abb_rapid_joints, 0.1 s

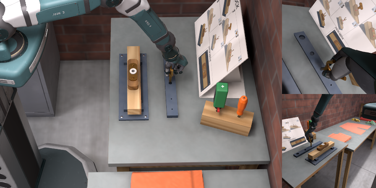R joints -27 80 72 9 0, 571 278 80, -28 -14 -95, 84 43 -32, 5, tips 15 32 124, 16 59 126, 6 44 66. Torso joints 966. Camera 624 -888 1603, -9 56 -82, 99 15 0
MoveAbsJ [-27.1,80.1,72.2,9.2,0.1], vmax, fine, tool0;
g_MoveTo 4.7;
Set_thumb [15.3,31.7,124.4];
Set_index [16.4,58.9,125.6];
Set_middle [6.4,43.9,66.1];
Set_torso [965.7];

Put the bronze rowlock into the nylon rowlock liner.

MoveAbsJ [-27.4,72.2,80.8,8.6,0.4], vmax, fine, tool0;
g_MoveTo 0.0;
Set_thumb [17.1,49.0,118.6];
Set_index [18.0,43.8,120.0];
Set_middle [6.4,43.9,63.1];
